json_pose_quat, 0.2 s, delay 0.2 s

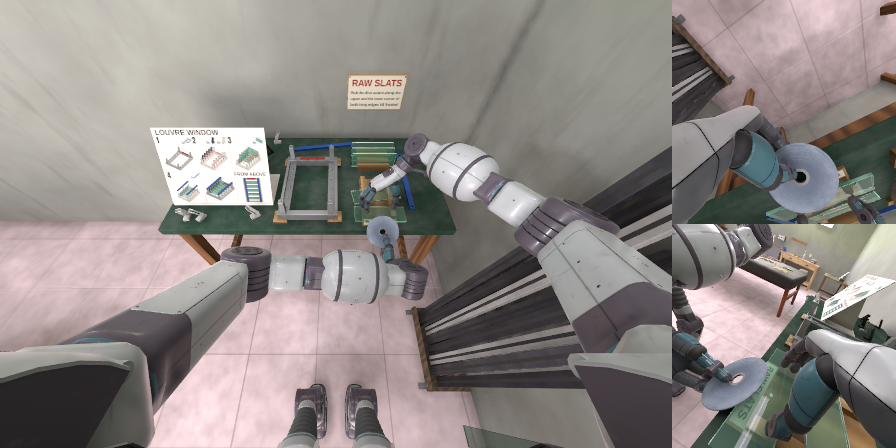R 682 -172 50, -21 0 -98, -11 99 3, 88, tips 21 3 153, 34 111 155, 9 111 153. L 562 -196 -13, 100 3 -7, 7 9 99, 3, tips 27 -42 154, 35 -68 155, 11 -63 154. Base. Head 0 54. Camera 110 0 728, 58 0 -81, 0 -100 0
{"right": {"position": [0.682, -0.172, 0.050], "rotation": [0.103, 0.055, -0.993, -0.007], "gripper": 0.088, "thumb": [0.021, 0.003, 0.153], "index": [0.034, 0.111, 0.155], "middle": [0.009, 0.111, 0.153]}, "left": {"position": [0.562, -0.196, -0.013], "rotation": [0.496, 0.487, 0.548, 0.466], "gripper": 0.003, "thumb": [0.027, -0.042, 0.154], "index": [0.035, -0.068, 0.155], "middle": [0.011, -0.063, 0.154]}, "base": [0.000, 0.000, 0.000], "head": [0.002, 0.951]}

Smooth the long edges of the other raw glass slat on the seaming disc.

{"right": {"position": [0.679, -0.175, 0.030], "rotation": [0.115, 0.056, -0.992, -0.017], "gripper": 0.085, "thumb": [0.022, 0.005, 0.154], "index": [0.034, 0.110, 0.155], "middle": [0.009, 0.111, 0.154]}, "left": {"position": [0.566, -0.091, -0.020], "rotation": [0.488, 0.500, 0.552, 0.455], "gripper": 0.000, "thumb": [0.027, -0.077, 0.140], "index": [0.031, -0.055, 0.150], "middle": [0.007, -0.049, 0.145]}}
